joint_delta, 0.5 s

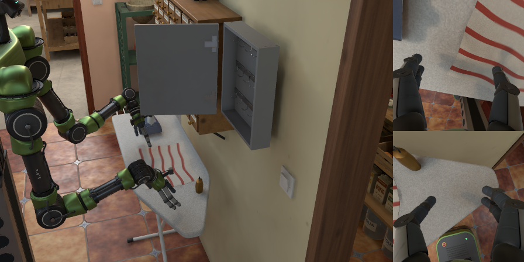R joints -8 -4 111 29 -67 91, 568 -133 961, 57 -14 -81, -16 -99 6, 87, tips 0 -52 146, 12 51 147, -12 51 147. L joints 32 16 89 46 -107 79, 545 402 944, 18 -2 -98, 20 -98 6, 126, tips 0 75 145, 12 -74 147, -12 -74 147. Torso joints 716. Camera 246 -1487 2075, 26 83 -50, 95 -30 0

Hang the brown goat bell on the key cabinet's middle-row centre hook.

R260544385074776885496t500501500i500498499m500498499 L500500499500500500500
